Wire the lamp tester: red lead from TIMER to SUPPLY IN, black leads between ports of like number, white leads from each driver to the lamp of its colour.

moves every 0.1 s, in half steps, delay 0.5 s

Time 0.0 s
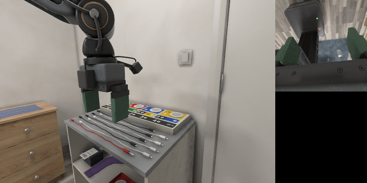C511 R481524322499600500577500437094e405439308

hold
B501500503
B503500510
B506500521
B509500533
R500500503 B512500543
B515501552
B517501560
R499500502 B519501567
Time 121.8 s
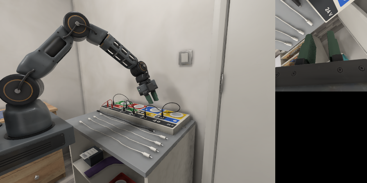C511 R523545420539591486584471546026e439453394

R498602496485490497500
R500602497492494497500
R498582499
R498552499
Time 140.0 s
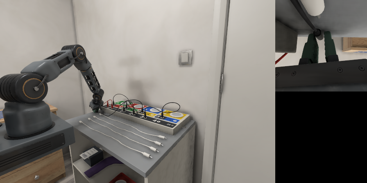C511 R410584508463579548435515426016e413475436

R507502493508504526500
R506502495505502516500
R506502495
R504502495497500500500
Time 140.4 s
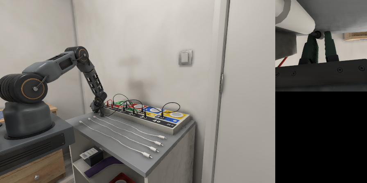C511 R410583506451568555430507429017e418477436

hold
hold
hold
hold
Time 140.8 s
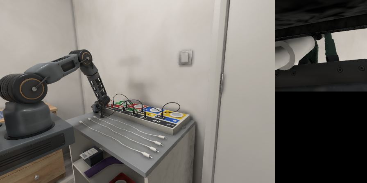C511 R411583506443556560428500431017e422482437

R498502499498500499483
hold
hold
hold
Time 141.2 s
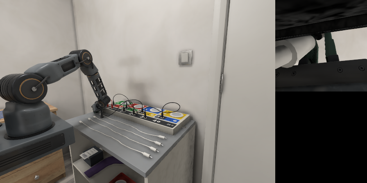C511 R411583506443556559428500431017e422482437

hold
hold
R499486502
R500466500
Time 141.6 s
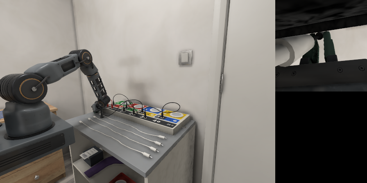C511 R411583505443557559428500431013e422481437

R500440500
R504428498501498498500
R507440493501496496500
R514458491500494493500
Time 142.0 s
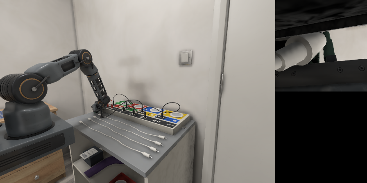C511 R411583505443557559428499431012e422481437

R523470485501490488500
R530470479502486484500
R538468471501484478500
R546464467500482476500
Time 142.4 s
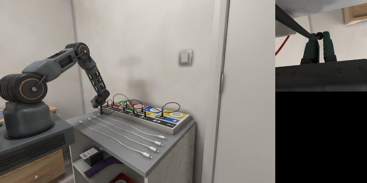C511 R411571505443557559428501430012e421473433

R558458461502482474500
R564452455502480474500
R571444450502480474500
R576440446500480473500
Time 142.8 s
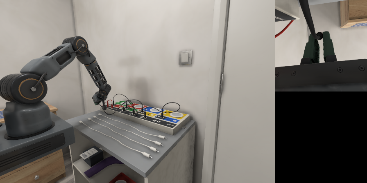C511 R416564501444562555435508425012e421467428

R579438446500480473500
R580438447502480474500
R579436446502480474500
R579436446502480474500
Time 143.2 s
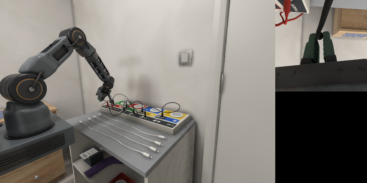C511 R429555493450572548448520417012e423459420

R580436447500480473500
R580436447500482473500
R580436447502482474500
R579436446502480474500
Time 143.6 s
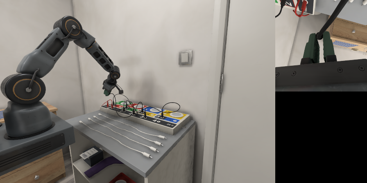C511 R445542481458580543465530411012e424451409

R580436447500480473500
R580438447500480473500
R580442447502480474500
R580448447502480474500
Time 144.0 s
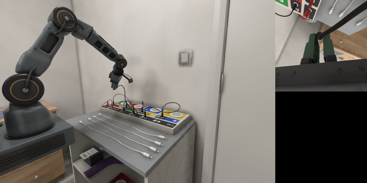C511 R462528470469587538484535408012e423446400

R580454447502480474500
R580458447501480471500
R582466448501482471500
R579470449502482474500
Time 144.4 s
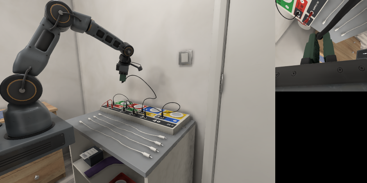C511 R479515459481591536505537407012e423443393

R579480449502480474500
R578488450500480473500
R573502454500482473500
R566518456503482472500
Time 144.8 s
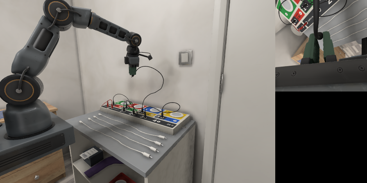C511 R496505447494593535526536410012e426443389

R557536462503482472500
R549548469502482474500
R541562478500482473500
R534574480500480473500
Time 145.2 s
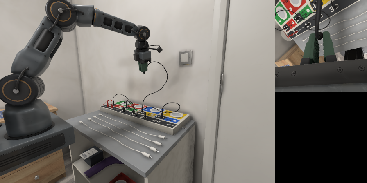C511 R512502437506593536544530415012e431445387

R522584486502480474500
R516590492502482474500
R510594497502482474500
R506594499502484477500
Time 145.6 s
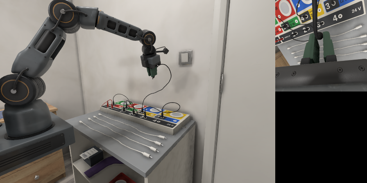C511 R524510429519590539560521423012e435447384

R503594500501486481500
R500594500501490486500
R500592500499494492500
R500588500499496494500
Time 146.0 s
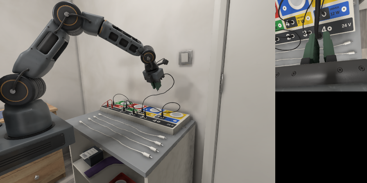C511 R529528427530585544574509433012e439450384

R500578500
R498566499
R500552500
R500542500
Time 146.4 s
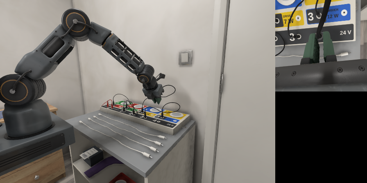C511 R529548427536580548580500440012e445455385

R500528500
R500516500
R500506500
hold
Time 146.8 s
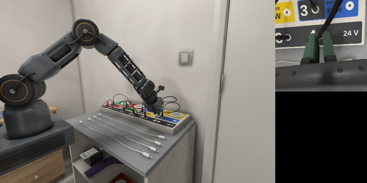C511 R529564427536580548581499441012e452463387

hold
R499502502497500500500
R499506502
R499510502
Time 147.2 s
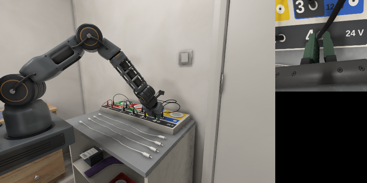C511 R529569427537580548581499441012e455467388

R500510500
R500510500
R500512500
R500516500
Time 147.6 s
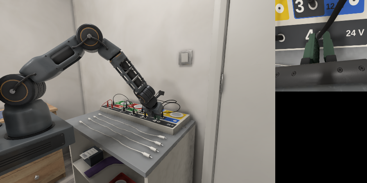C511 R529569427536580547581498441012e455467388

R500520500
R500526500
R500530500
R498534499
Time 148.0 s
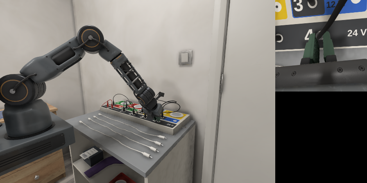C511 R529572427537580547581498441012e456468388

R498530499
R498530499
hold
hold
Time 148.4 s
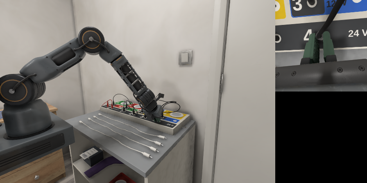C511 R529573427537579548581498441012e457469388

R498514499
R498500499
R498496499
hold
hold
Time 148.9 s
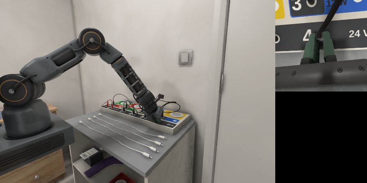C511 R529574427538579549581498441012e458471388

R498496499500500500510
hold
hold
hold
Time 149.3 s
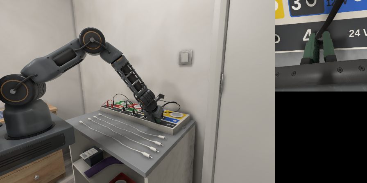C511 R529574427536580547580498441012e457470388

hold
hold
R498498499
R494482491
R487460483
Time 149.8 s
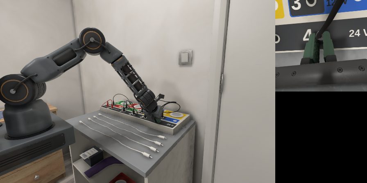C511 R529574427536580547580498441016e457470388

R484432478497498500500
R484412478496496499500
R490408483490494497500
R495416489482490497500
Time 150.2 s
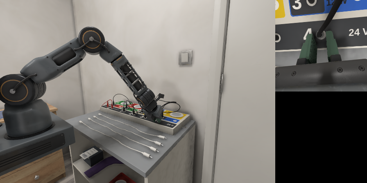C511 R529573427536580547580498441022e457469388

R499432494478484496500
R502450494474482496500
R501474491469480495500
R501492488467478494500
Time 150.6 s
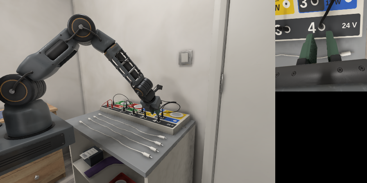C511 R525558422536581546581497442022e450460385

R501500486467478494500
R502502484466478493504
R502502484466480493500
R502502484467480494500
